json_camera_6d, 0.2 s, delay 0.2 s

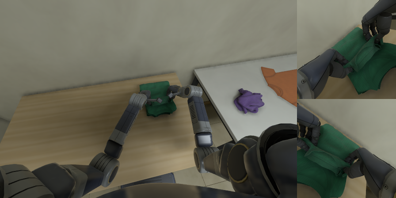R 143 -11 812, -16 55 82, -29 -82 49, 4, tips 12 39 123, 22 58 126, 5 59 128, -13 51 123, -28 50 110. L 3 19 794, 15 51 85, -8 86 -50, 3, tips 21 -37 125, 21 -57 127, 4 -53 125, -12 -47 119, -28 -49 110. Base. Camera 1547, 0 -55 -83
{"right": {"position": [0.143, -0.011, 0.812], "rotation": [-0.944, 0.161, -0.287, -0.289, -0.821, 0.492], "gripper": 0.004, "thumb": [0.012, 0.039, 0.123], "index": [0.022, 0.058, 0.126], "middle": [0.005, 0.059, 0.128], "ring": [-0.013, 0.051, 0.123], "little": [-0.028, 0.050, 0.110]}, "left": {"position": [0.003, 0.019, 0.794], "rotation": [0.985, -0.012, -0.171, -0.077, 0.862, -0.501], "gripper": 0.003, "thumb": [0.021, -0.037, 0.125], "index": [0.021, -0.057, 0.127], "middle": [0.004, -0.053, 0.125], "ring": [-0.012, -0.047, 0.119], "little": [-0.028, -0.049, 0.110]}, "base": [0.000, 0.000, 0.000]}

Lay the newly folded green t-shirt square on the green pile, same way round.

{"right": {"position": [0.146, -0.005, 0.810], "rotation": [-0.944, 0.163, -0.286, -0.289, -0.825, 0.486], "gripper": 0.053, "thumb": [0.015, 0.007, 0.125], "index": [0.021, 0.083, 0.126], "middle": [0.004, 0.086, 0.126], "ring": [-0.014, 0.083, 0.123], "little": [-0.029, 0.084, 0.111]}, "left": {"position": [0.003, 0.026, 0.792], "rotation": [0.985, -0.011, -0.171, -0.076, 0.866, -0.494], "gripper": 0.053, "thumb": [0.015, -0.006, 0.125], "index": [0.022, -0.085, 0.127], "middle": [0.004, -0.083, 0.125], "ring": [-0.013, -0.086, 0.121], "little": [-0.028, -0.087, 0.110]}, "base": [0.000, 0.000, 0.000]}
